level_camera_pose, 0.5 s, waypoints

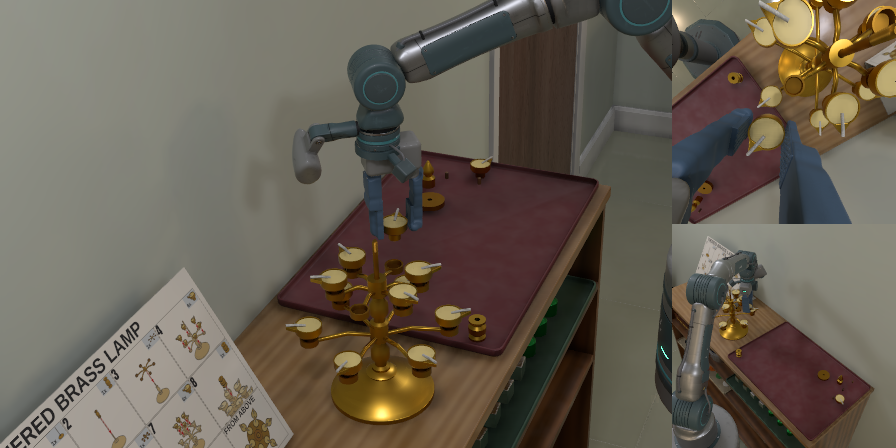R 14 884 1462, -1 100 1, -98 -1 -21, 39. Base. Camera 1961, -3 51 86, 100 6 0
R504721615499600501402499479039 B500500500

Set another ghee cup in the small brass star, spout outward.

R502718607499600499400499500001
